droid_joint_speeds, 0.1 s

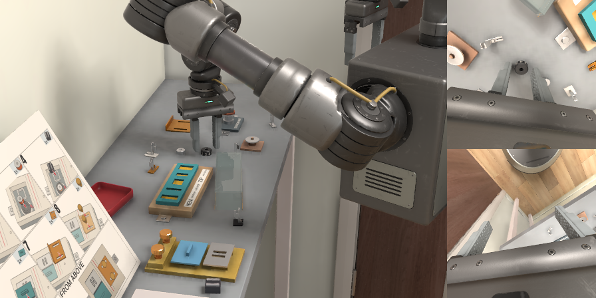R joints 164 26 -114 142 -40 49 -146, 273 -160 1051, 0 0 -100, 0 100 0, 110. L joints 120 18 -114 111 -66 21 149, 481 132 884, 0 0 -100, 54 84 0, 34. Torso joints 585. Base. Camera -437 1256 1562, 55 -71 -43, -79 -61 -1

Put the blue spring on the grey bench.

[-0.01, 0.01, -0.01, 0.00, 0.00, -0.01, -0.01, 0.00, 0.26, -0.17, 0.08, -0.28, -0.08, 0.39, -0.04, 0.69, 0.002, 0.000, 0.000, 0.00]
